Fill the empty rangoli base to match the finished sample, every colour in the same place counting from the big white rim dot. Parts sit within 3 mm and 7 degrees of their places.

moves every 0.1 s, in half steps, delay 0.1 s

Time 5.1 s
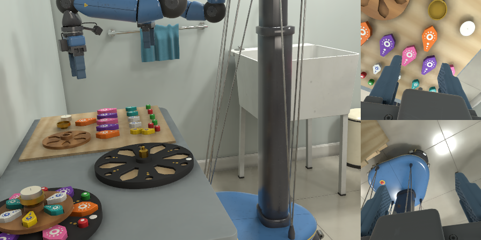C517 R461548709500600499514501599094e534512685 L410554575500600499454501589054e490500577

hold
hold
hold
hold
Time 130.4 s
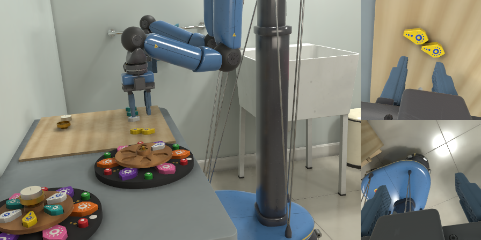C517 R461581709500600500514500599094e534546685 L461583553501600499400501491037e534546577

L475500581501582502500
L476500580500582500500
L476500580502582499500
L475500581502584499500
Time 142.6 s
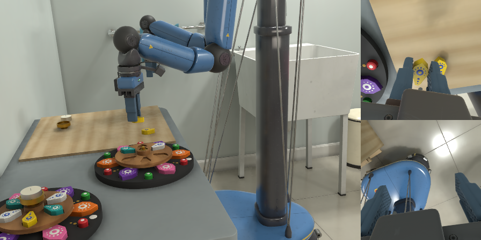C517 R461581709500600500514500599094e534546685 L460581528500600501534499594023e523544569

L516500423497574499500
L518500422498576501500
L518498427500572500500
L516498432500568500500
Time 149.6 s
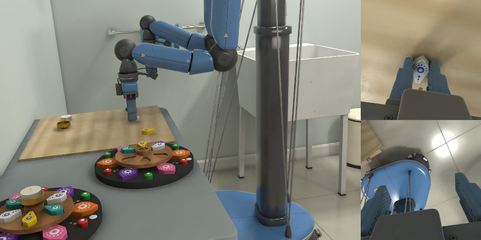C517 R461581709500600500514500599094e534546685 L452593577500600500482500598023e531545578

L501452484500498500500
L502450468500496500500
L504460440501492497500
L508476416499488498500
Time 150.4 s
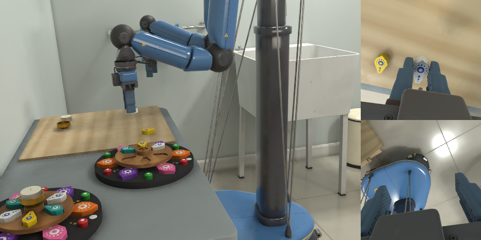C517 R461581709500600500514500599094e534546685 L454581549500600501468499595023e525545574

L511500375497482499500
L511500375497482499500
L512500377498482501500
L512500377498482501500
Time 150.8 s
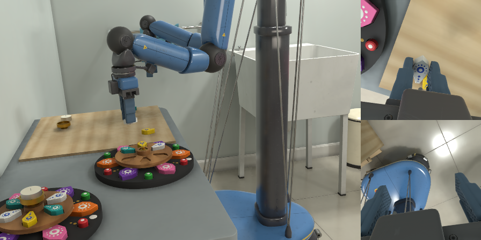C517 R461581709500600500514500599094e534546685 L456581522500600501455499590023e518543565

L512500377497482499500
L510500378497482499500
L509500385500484500500
L509500394500486500500
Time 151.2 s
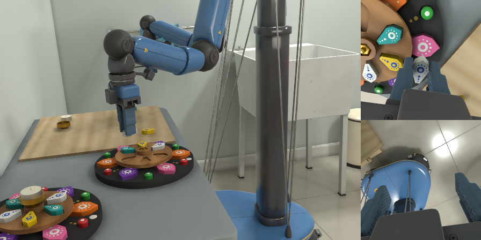C517 R461581709500600500514500599094e534546685 L458581495500600501444500583023e511538550

L507500412497488499500
L505500433497490499500
L503500456498492501500
L501498475
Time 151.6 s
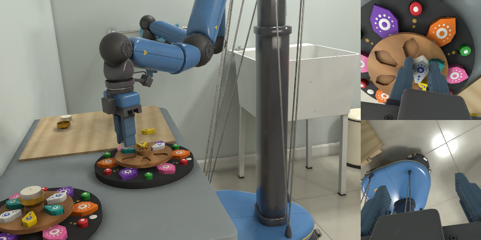C517 R461581709500600500514500599094e534546685 L460581478501600501437500578023e507533540

L501498488
hold
hold
L500500500
L500502500
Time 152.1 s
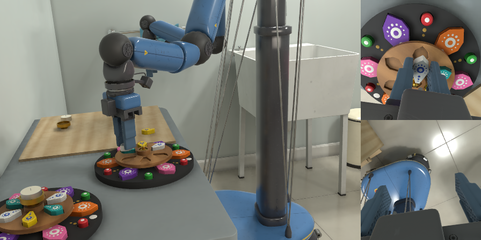C517 R461581709500600500514500599094e534546685 L460581476500600500436500577023e507532539

L499512498
L499524498
L499524498
L500520500
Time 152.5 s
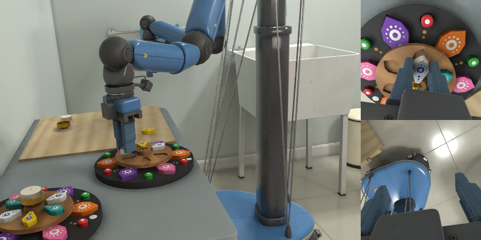C517 R461581709500600500514500599094e534546685 L460585475500600500436500577023e507532539

L500518500
L500516500
L500508500
hold
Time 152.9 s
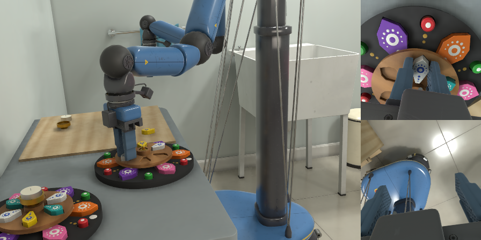C517 R461581709500600500514500599094e534546685 L460588475500600500436500577023e507532539

hold
L501500502500500500514
hold
L500500500
hold
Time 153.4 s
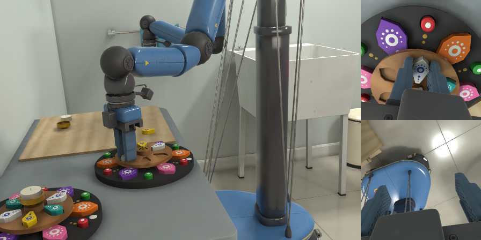C517 R461581709500600500514500599094e534546685 L460588475500600500436500577032e507532540

hold
hold
L500490500
L500474500
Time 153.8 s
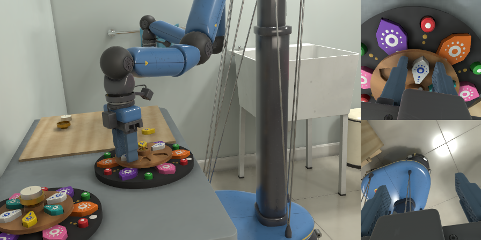C517 R461581709500600500514500599094e534546685 L460588475500600500436500577037e507532540

L502468508500502500500
L503478521500504500500
L505490542500510500500
L506496564500514500500
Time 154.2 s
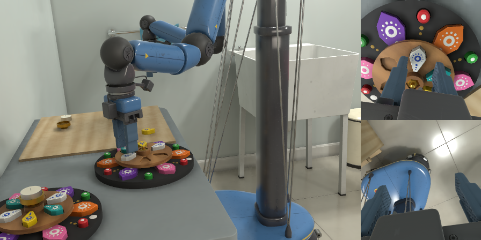C517 R461581709500600500514500599094e534546685 L460583480500600500439500580037e509534543

L508500585500518500500
L510500599500522500500
L511500606502524499500
L513500609502524499500
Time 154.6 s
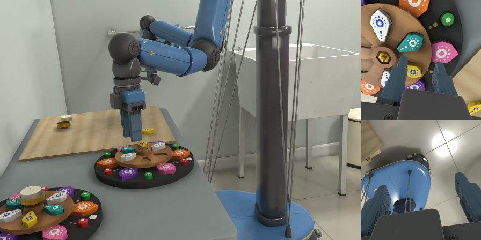C517 R461581709500600500514500599094e534546685 L462583501500600500453500588037e516541557

L511500610502524499500
L510500608502524499500
L510502604502524499500
L509506598500522500500
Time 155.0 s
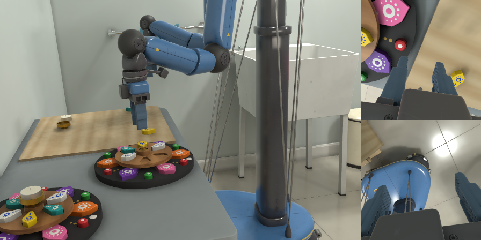C517 R461581709500600500514500599094e534546685 L465583524500600500469500595037e526545571

L509514584500520500500
L508524567503516501500
L504526549503510501500
L502522532502506499500
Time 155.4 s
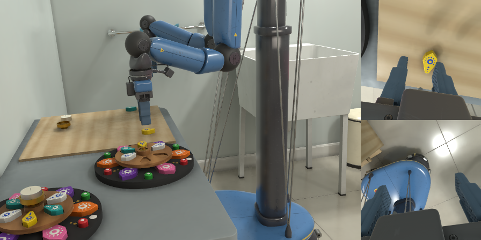C517 R461581709500600500514500599094e534546685 L466587540500600500481500598037e535546577

L502514517500504500500
hold
L500500500
hold
hold
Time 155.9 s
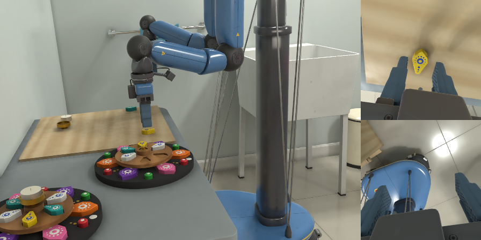C517 R461581709500600500514500599094e534546685 L467589542500600500483500598037e536546578

L499514498
L499528498
L499526498
L500518500
